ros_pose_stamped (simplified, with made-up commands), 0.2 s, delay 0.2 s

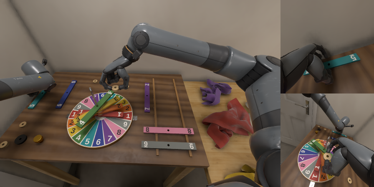R 489 -1 182, -30 7 -95, 37 93 -5, 11, tips 17 28 107, 26 65 109, 6 44 66, -13 42 58. L 733 421 21, 27 -5 -96, -7 -100 3, 24, tips 17 -19 108, 26 -74 109, 6 -43 74, -13 -40 66. Base. Camera 128 -18 525, 67 -15 -72, -22 -98 0
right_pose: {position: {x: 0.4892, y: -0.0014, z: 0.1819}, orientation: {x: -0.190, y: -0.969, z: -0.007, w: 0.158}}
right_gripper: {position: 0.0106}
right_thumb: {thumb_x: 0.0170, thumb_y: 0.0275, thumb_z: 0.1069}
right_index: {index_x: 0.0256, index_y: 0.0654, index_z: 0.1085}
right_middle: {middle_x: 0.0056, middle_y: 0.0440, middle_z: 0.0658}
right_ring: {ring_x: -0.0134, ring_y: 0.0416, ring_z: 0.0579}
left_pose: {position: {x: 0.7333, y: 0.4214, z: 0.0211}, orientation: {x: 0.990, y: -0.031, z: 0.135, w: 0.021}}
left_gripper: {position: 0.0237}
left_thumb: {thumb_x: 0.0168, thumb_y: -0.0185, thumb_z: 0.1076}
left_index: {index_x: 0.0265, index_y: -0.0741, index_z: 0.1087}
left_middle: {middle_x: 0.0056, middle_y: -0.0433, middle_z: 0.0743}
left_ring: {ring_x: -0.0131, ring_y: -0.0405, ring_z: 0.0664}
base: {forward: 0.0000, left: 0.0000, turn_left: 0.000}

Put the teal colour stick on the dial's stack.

right_pose: {position: {x: 0.5188, y: 0.0710, z: 0.2135}, orientation: {x: -0.329, y: -0.931, z: -0.032, w: 0.156}}
right_gripper: {position: 0.0000}
right_thumb: {thumb_x: 0.0187, thumb_y: 0.0346, thumb_z: 0.1050}
right_index: {index_x: 0.0246, index_y: 0.0593, index_z: 0.1056}
right_middle: {middle_x: 0.0056, middle_y: 0.0452, middle_z: 0.0638}
right_ring: {ring_x: -0.0134, ring_y: 0.0426, ring_z: 0.0569}
left_pose: {position: {x: 0.7334, y: 0.4217, z: 0.0207}, orientation: {x: 0.990, y: -0.031, z: 0.135, w: 0.022}}
left_gripper: {position: 0.0240}
left_thumb: {thumb_x: 0.0169, thumb_y: -0.0189, thumb_z: 0.1075}
left_index: {index_x: 0.0259, index_y: -0.0746, index_z: 0.1086}
left_middle: {middle_x: 0.0056, middle_y: -0.0435, middle_z: 0.0736}
left_ring: {ring_x: -0.0133, ring_y: -0.0405, ring_z: 0.0665}
